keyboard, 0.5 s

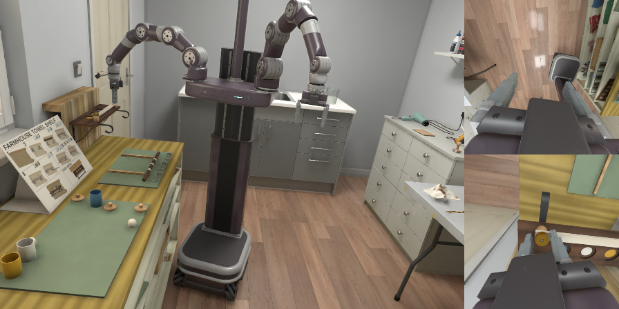R -636 478 1902, 0 100 -1, 32 -1 -95, 36. L 348 334 1289, 0 100 0, -97 0 25, 94. Base. Camera 739, 4 37 93, 99 -10 0

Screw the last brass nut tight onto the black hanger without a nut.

R> q59
